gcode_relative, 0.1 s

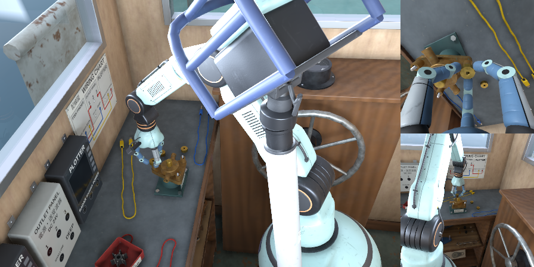R 482 13 104, -1 1 -100, 88 -47 -1, 26, tips 0 -21 146, 20 9 146, -16 12 146. Base. Camera -201 651 1010, 45 -60 -66, -83 -56 -5

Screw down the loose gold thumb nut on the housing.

G91 G1 X0.4 Y-0.5 Z9.3 A0.0 B0.0 C3.4 S42.9
M100 (thumb) 0.0 -1.1 0.0
M100 (middle) -1.2 0.4 -0.1
